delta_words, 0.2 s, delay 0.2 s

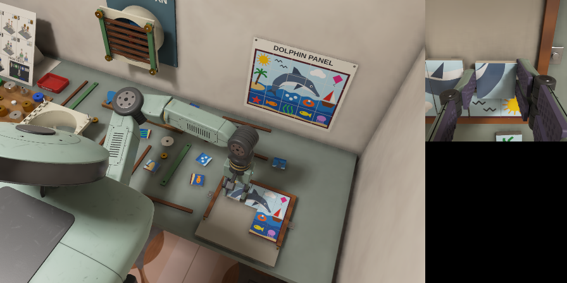R 115 990 642, 0 100 -1, -92 0 39, 44. Base. Camera 1040, 3 76 65, 100 -4 0

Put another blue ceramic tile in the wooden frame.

R left 1 down 7 tipaway 0 close 6 B500500500
